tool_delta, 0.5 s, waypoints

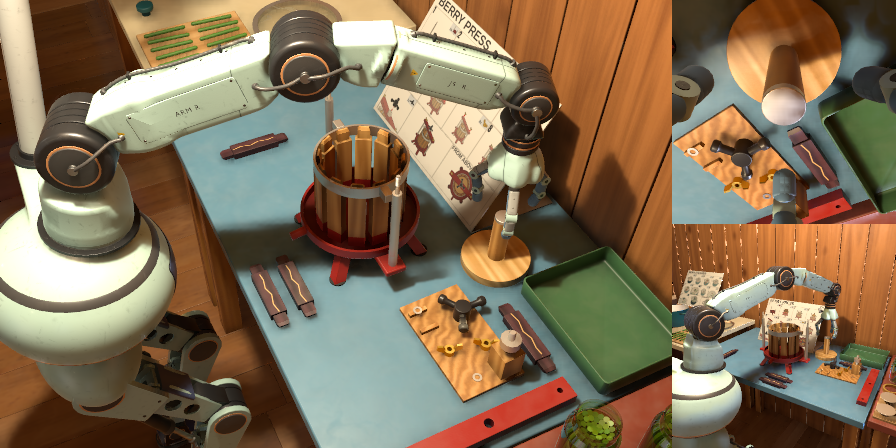R 287 991 953, 0 100 0, 80 0 -61, 93, tips 0 -55 147, 47 27 146, -47 27 147. Base. Camera 1136, -1 73 68, 100 1 0

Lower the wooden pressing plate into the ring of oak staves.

R499500528500500500462t500521499i482489500m518489500 B500500500
